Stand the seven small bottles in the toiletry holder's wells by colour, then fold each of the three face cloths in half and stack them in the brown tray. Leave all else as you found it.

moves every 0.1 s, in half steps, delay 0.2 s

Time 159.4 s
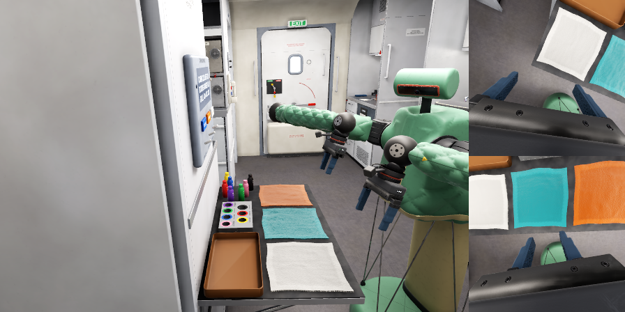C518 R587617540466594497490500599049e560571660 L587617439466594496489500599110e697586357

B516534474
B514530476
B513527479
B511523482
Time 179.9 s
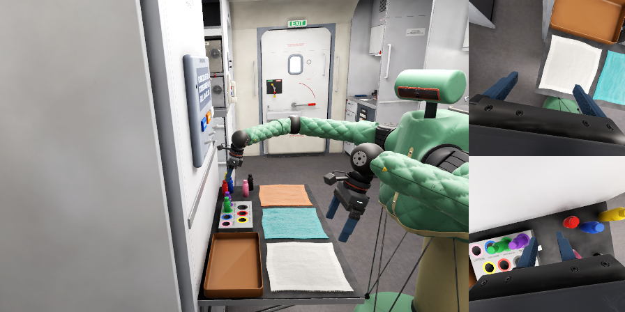C518 R482641595465594501503500600038e588594687 L564617432466594501502500600110e661586335

R505502584
R505506578e529504527
R503514566e523504521
R502528544
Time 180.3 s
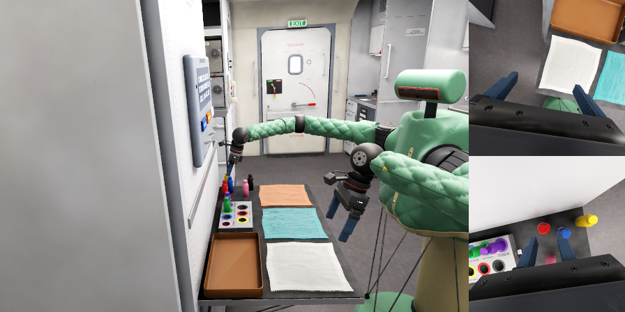C518 R483642614465594501503500600038e598595695 L564617432466594501502500600110e661586335

R503540522
R502538508
R502530502
R502522502
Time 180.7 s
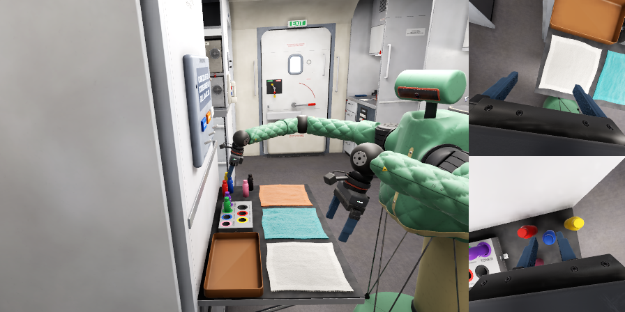C518 R483650620466594501503500600038e601598698 L564617432466594501502500600110e661586335

R502512502
R502504500
hold
hold
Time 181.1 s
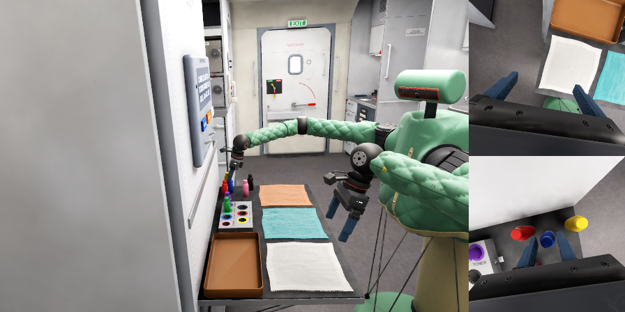C518 R483653620465594501503500600038e601599698 L564617432466594501502500600110e661586335

R502498502500500500494
hold
hold
R502496502500500500494
hold
